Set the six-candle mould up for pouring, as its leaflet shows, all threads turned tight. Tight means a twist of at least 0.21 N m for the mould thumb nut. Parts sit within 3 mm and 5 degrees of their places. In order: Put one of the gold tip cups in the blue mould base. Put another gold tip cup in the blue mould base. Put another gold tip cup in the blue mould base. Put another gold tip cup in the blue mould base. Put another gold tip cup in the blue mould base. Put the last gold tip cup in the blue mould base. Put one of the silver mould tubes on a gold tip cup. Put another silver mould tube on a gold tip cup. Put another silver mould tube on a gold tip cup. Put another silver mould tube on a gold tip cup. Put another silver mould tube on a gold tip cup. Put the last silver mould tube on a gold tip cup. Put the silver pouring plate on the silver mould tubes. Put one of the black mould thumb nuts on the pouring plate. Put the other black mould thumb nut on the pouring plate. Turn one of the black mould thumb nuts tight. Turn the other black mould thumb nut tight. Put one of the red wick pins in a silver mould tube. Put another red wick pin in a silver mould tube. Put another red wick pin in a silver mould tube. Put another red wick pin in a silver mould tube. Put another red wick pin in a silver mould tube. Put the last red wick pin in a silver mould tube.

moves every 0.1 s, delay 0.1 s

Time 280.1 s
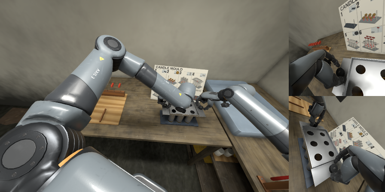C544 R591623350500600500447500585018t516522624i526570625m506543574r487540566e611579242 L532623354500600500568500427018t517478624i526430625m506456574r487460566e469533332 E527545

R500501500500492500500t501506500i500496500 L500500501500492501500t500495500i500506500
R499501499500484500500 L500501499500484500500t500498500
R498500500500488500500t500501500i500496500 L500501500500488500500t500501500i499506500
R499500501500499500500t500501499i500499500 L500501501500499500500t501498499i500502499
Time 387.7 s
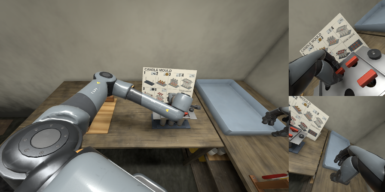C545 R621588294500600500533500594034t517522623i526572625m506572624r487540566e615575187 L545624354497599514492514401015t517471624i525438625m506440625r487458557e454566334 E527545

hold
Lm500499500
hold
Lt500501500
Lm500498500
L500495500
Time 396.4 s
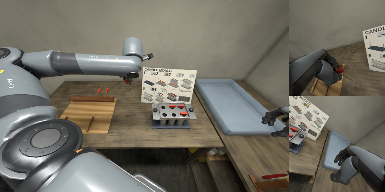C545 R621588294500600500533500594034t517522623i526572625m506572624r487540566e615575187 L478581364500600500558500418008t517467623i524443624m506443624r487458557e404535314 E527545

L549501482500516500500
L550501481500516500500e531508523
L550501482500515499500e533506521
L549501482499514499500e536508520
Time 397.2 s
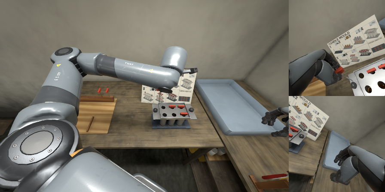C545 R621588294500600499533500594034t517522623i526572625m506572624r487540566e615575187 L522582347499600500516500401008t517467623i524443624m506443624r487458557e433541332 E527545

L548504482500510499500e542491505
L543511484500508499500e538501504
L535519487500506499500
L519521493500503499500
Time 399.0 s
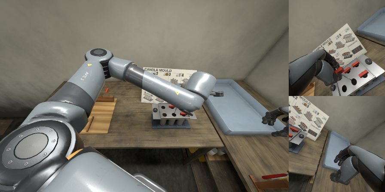C544 R621588294500600500533500594034t517522623i526572625m506572624r487540566e615575187 L545596338497600506499506400008t517467623i524443624m506443624r486458557e458544335 E527545

Re500500500 L500542501e504516500
L500539500e504518500
L500534499e505515500
L500527499499500499500
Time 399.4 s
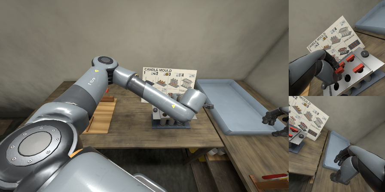C545 R621588294500600500533500594034t517522623i526572625m506572624r487540566e615575187 L545614338497600506499506400008t517467623i524443624m506443624r487458557e459551335 E527545

L500518501498500499500
L500511501495500500500t500491498
L499507501492500500500
L500503501491500500500
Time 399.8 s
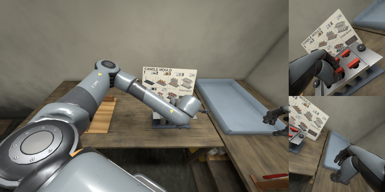C545 R621587294500600500533500594034t517522623i526572625m506572624r487540566e616575187 L545622339497600502499502400008t517467623i524443624m506443624r487458557e460554335 E527545

L500502501492500500500
hold
L500501500
hold
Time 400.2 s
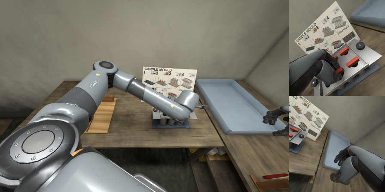C545 R621587294500600500533500594034t517522623i526572625m506572624r487540566e616575187 L545623339497600492499492400008t516467624i524443624m506443624r486458557e458555335 E527545

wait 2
L500499499
L501498498
L501499498
L500501499
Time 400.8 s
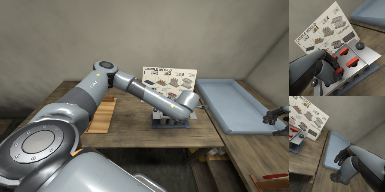C545 R621587294500600500533500594034t517522623i526572625m506572624r487540566e616575187 L545623338497600492499492400008t516467624i524443624m506443624r487458557e458555335 E527545

hold
L500501500499500500500
hold
hold
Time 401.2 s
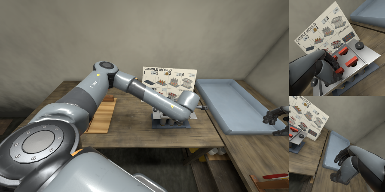C545 R621587294500600500533500594034t517522623i526572625m506572624r487540566e616575187 L545623338497600491499491400008t516468624i524443624m506443624r487458557e458555335 E527545

Lt501492498i500503499m500503499
Lt500497500i500501500m500501500
Lt500501500i500499500m500499500
Lt500501500i500499500
L500499501t500502500i500498500m500498500
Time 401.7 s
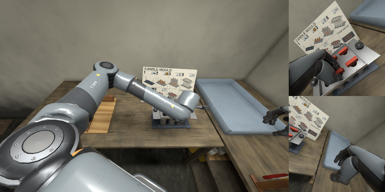C545 R621587294500600500533500594034t517522623i526572625m506572624r487540566e616575187 L545623338497600491499491400010t516469624i524442625m506442624r486458557e458555335 E527545

Lt500502500i500497500m500497500
Lt500503500i500496500m500496500
Lt500502500i500496500m500496500r500501503
Lt500500499i500497500m500497500r500501505
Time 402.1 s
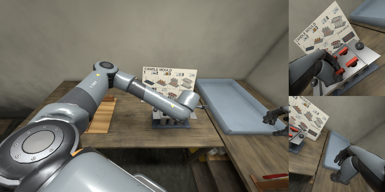C545 R621587294500600500533500594034t517522623i526572625m506572624r487540566e616575188 L545623338497600491499491400016t516472624i525439624m506439624r487458557e458555335 E527545

Li500498500m500498500r500501505
Lr500501506
Li500499500r500501505
hold
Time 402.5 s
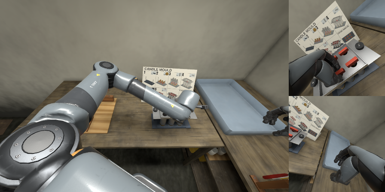C545 R621587294500600500533500594034t517522623i526572625m506572624r487540566e616575188 L545623338497600491499491400018t516471623i525437624m506436624r487459564e458555335 E527545

L500500501r500500502
L500499501
L500491499
L497481499501500500500
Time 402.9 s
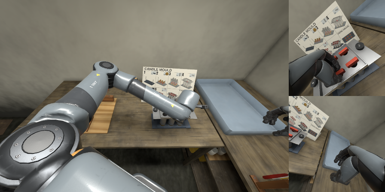C545 R621587294500600500533500594034t517522623i526572625m506572624r487540566e616575187 L545623338497600491499491400018t516471623i525436624m506436624r487460566e458555335 E527545

L487477503503500499500
L476477508505500498500
L468482512506500498500
L468489512505500499500e469488496
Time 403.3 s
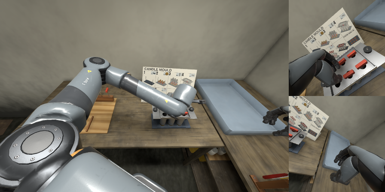C544 R621587294500600500533500594034t517522623i526572625m506572624r487540566e615575188 L538613341500600497499497400018t516471623i525436624m506436624r487460566e451551336 E527545

L481495507
hold
L501500500
hold
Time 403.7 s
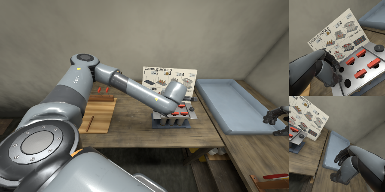C545 R621587294500600500533500594034t517522623i526572625m506572624r487540566e616575188 L532611344500600500499500400018t516471623i525436624m506436624r487460566e442547335 E527545

L499500500
hold
R500497500e500497500 L500497500e500498500
R500491500e500490500 L500491500e500491500
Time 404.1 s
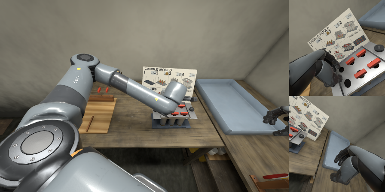C545 R621587294500600500533500594034t517522623i526572625m506572624r487540566e616575188 L532611344500600500499500400018t516471623i525436624m506436624r487460566e442547335 E527545

R500483500e500483500 L500483500e500483500
R499479500e500480500 L500479499e500480500
R499480499e500480500 L500480499e501480500
R500487500e500486499 L500487500e501486500
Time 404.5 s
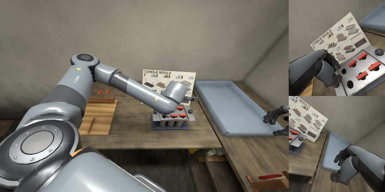C545 R621586294500600500533500594034t517522623i526572625m506572624r487540566e616575188 L532610343500600500499500400018t516471623i525436624m506436624r487460566e442548335 E527545

R501495500
hold
hold
hold
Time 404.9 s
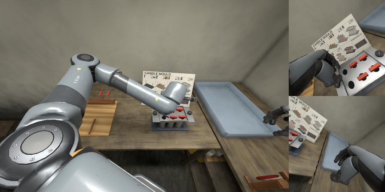C545 R621587294500600500533500594034t517522623i526572625m506572624r487540566e616574187 L532611343500600500499500400018t516471623i525436624m506436624r487460566e442547335 E527545

hold
L495494501t500502500i500498500m500498500
L489491504500499500500
L475496510500496500500
L462504515500493500500
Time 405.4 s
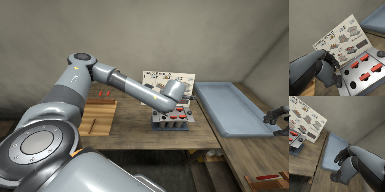C545 R621587294500600500533500594034t517522623i526572625m506572624r487540566e615574188 L529609344500600500500500400021t516472623i525435624m506435624r487460566e439546334 E527545

L455507518500490500500e464496488
L452507519500487500500e466493486
L453507519500485500500e468495486
L454507518500483500500e474495486
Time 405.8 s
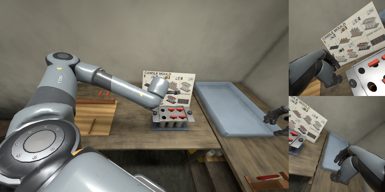C545 R621586294500600500533500594034t517522623i526572625m506572624r487540566e616574187 L511611352500600500514500401022t516473623i525434625m506434624r487460566e424544329 E527545

L455507518500482501500
L457507518500482501500
L459506517500482501500
L461506516500482500500
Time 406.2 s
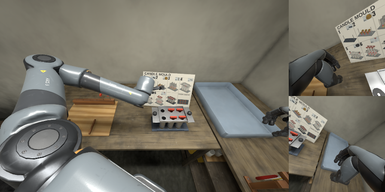C545 R621588294500600500533500594034t517522623i526572625m506572624r487540566e615575187 L491615360500600500540500408022t516473623i525434625m506434624r487460566e413544323 E527545

L462505516500482500500
L462506515500482501500
L463506515500482501500
L463506515500482500500
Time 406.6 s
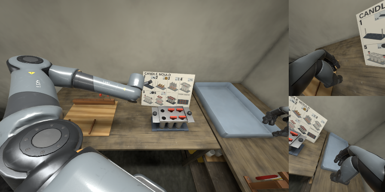C545 R621588294500600500533500594034t517522623i526572625m506572624r487540566e615575187 L474618367500600500563500422022t516473623i525434625m506434624r487460566e407542319 E527545

L463505515500482500500
L462505515500482501500
L462505516500482501500
L461506516500482500500e496496495
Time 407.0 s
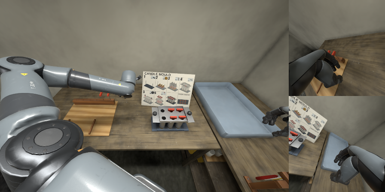C545 R621588294500600500533500594034t517522623i526572625m506572624r487540566e616575187 L457620374500600500582500443022t516473623i525434625m506434624r487460566e404542316 E527545

L460506517500483500500e497496496
L459506518500483501500
L457507517500482501500
L455507518501483500500
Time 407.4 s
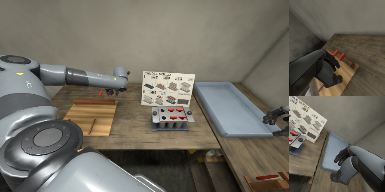C545 R621587294500600500533500594034t517522623i526572625m506572624r487540566e616574187 L439622382500600500594500467022t516473623i525434625m506434624r487460566e402541314 E527545

L452507519501484500500
L453507519500485501500
L457506518500489501500
L461506516500492500500
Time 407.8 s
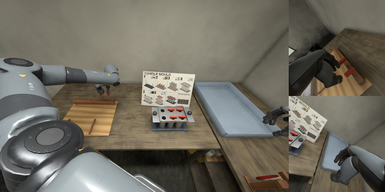C545 R621587294500600500533500594034t517522623i526572625m506572624r487540566e616574187 L419626390500600500600500492022t516473623i525434625m506434624r487460566e402543314 E527545

L473507511500495500500
L485508506
L494504502501500501500
L498501500
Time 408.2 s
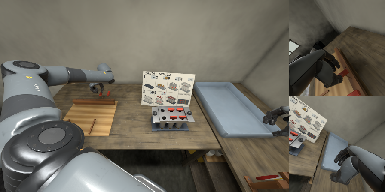C545 R621587294500600500533500594034t517522623i526572625m506572624r487540566e616574187 L407629395501600499600499500022t516473623i525434625m506434624r487460566e403545316 E527545

hold
L500500500
hold
hold
L502505501e504500504
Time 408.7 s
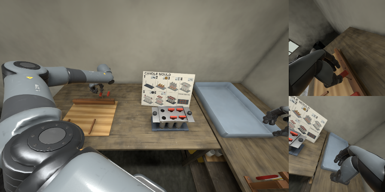C545 R621587294500600500533500594034t517522623i526572625m506572624r487540566e616574187 L406629395500600500600500500022t516473623i525434625m506434624r487460566e403545316 E527545

L504510503
L504511503
L501510501
hold
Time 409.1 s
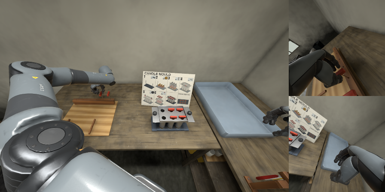C545 R621587294500600500533500594034t517522623i526572625m506572624r487540566e615574187 L407633396500600500600500500022t516473623i525434625m506434624r487460566e405546317 E527545

L499501499
hold
hold
Lt501498500i500502500m500503500
Lt501495500i500504500m500505500
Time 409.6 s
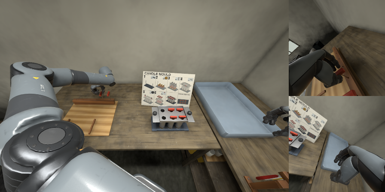C545 R621587294500600500533500594034t517522623i526572625m506572624r487540566e616574187 L407634396500600500600500500022t516473623i525434625m506434624r487460566e405547318 E527545

Li500505500
Li500505500m500505500
Lt500497500i500505500m500505500
Lt500497500i500505500m500505500
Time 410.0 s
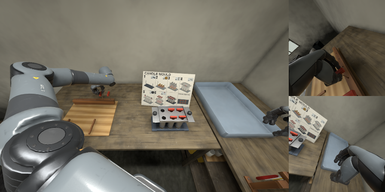C545 R621587294500600500533500594034t517522623i526572625m506572624r487540566e616574187 L407634396500600500600500500012t517468623i525440625m506440625r487460566e405547318 E527545

Lt500497500i500505500m500505500
Lt500499500i500501500m500501500
Lt500495499i500502499m500502499r500500499
Lt501490497i500503498m500503498r500500497
L500499500
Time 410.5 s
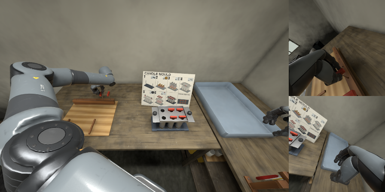C545 R621587294500600500533500594034t517522623i526572625m506572624r487540566e616574187 L407634396500600500600500500010t517468624i524442625m506443625r487460566e405547318 E527545

L500494500t501490497i500505499m500505498r500500497
L501486500r500500497
L501475500
L500466500i500506498r500500497
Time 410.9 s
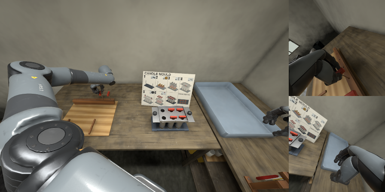C545 R621587294500600500533500594034t517522623i526572625m506572624r487540566e616574187 L407631396500600500600500500008t517467623i524442625m506443625r487460563e405546317 E527545

L502456499500502500500
L507450498500504500500r500500497
L515449495500508500500
L524453491499511500500
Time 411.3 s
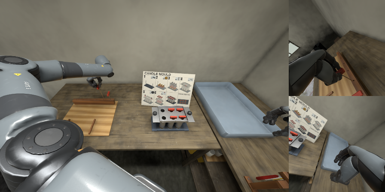C545 R621587294500600499533500594034t517522623i526572625m506572624r487540566e616574187 L409613396500600501600500497008t517467623i524443625m506443625r487460559e401539312 E527545

L533460489499514500500r500499499
L541467487500515500500
L546476485500516500500
L549482483499518500500r500499499
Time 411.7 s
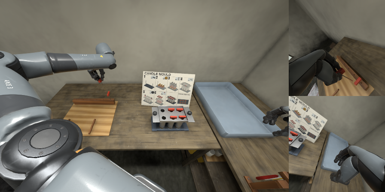C545 R621587294500600500533500594034t517522623i526572625m506572624r487540566e616574187 L423595391500600501597500477008t517467623i524443625m506443625r487459558e398534308 E527545

L550488483499519500500
L549493483499519500500
L548496484500519499500e506496505
L547498484500519499500
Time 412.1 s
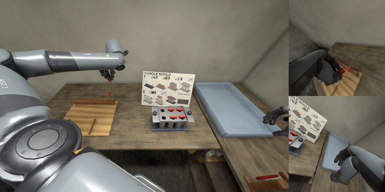C545 R621587294500600500533500594034t517522623i526572625m506572624r487540566e616574187 L444589383499600500587501451008t517467623i524443625m506443625r487458557e399533308 E527545

L546500484499519499500
L546502484499519500500
L546502484500519500500
L546502485500519499500
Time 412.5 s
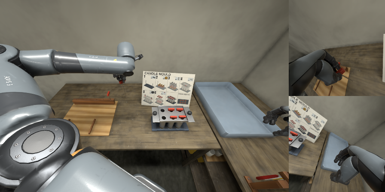C544 R621587294500600500533500594034t517522623i526572625m506572624r487540566e616574188 L465588376499600500569500427008t517467623i524443625m506443625r487458557e403533312 E527545

L547502484500519499500
L548502483500519499500
L549502483500519500500e521502517
L551502483500519500500
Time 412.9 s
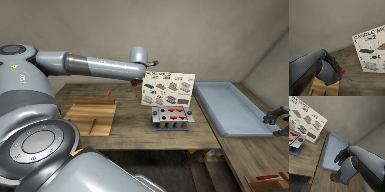C545 R621587294500600500533500594034t517522623i526572625m506572624r487540566e616574187 L486589369500600500545500411008t517467623i524443625m506443625r487458557e409535319 E527545

L551502483499518499500
L551503482499517499500
L551504483500515499500
L551506483500513499500e536504516
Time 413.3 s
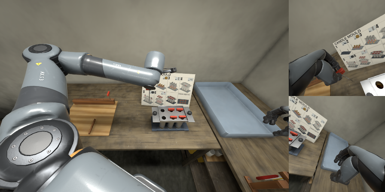C545 R621587294500600500533500594034t517522623i526572625m506572624r487540566e616574187 L508591361500600500519500402008t517467623i524443625m506443625r487458557e422537327 E527545

L546512484500511500500
L538519487500509500500
L522522492500505499500
L507520497
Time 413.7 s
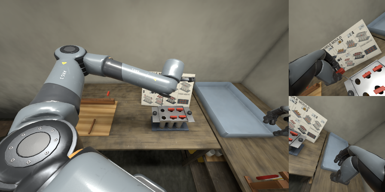C544 R621587294500600500533500594034t517522623i526572625m506572624r487540566e615574188 L528596354499600500502500400008t517467623i524443625m506443625r487458557e437540333 E527545

L499511500
R498499500 L498504500
hold
R501500500
